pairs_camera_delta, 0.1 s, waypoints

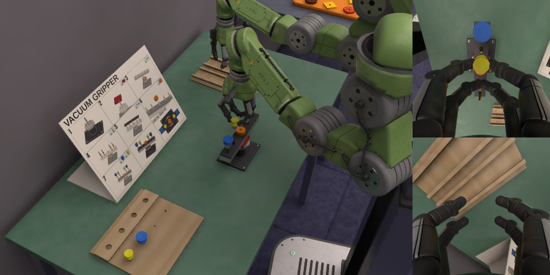R 63 -281 1689, 0 70 71, 38 66 -65, 43, tips 18 -30 146, 18 29 146, -18 30 146, -18 -29 146. L 93 -62 1385, 0 71 71, -89 -33 33, 15, tips 19 15 146, 18 -16 146, -18 -4 145, -18 5 145. Base. Camera 1130, 0 -70 -71

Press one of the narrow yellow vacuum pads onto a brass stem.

R: position x=+0 y=+0 z=+0 grip=-1 thumb thumb_x=+0 thumb_y=+0 thumb_z=+0 index index_x=+0 index_y=+0 index_z=+0 middle middle_x=+0 middle_y=+0 middle_z=+0 ring ring_x=+0 ring_y=+1 ring_z=+0 | L: position x=-1 y=+0 z=+0 rotation rx=+0.3 ry=-0.3 rz=-0.2 grip=-15 thumb thumb_x=+0 thumb_y=-28 thumb_z=-16 index index_x=+0 index_y=+40 index_z=-25 middle middle_x=+0 middle_y=+36 middle_z=-27 ring ring_x=+0 ring_y=-36 ring_z=-27 | base forward=+0 left=+0 turn_left=+0.0
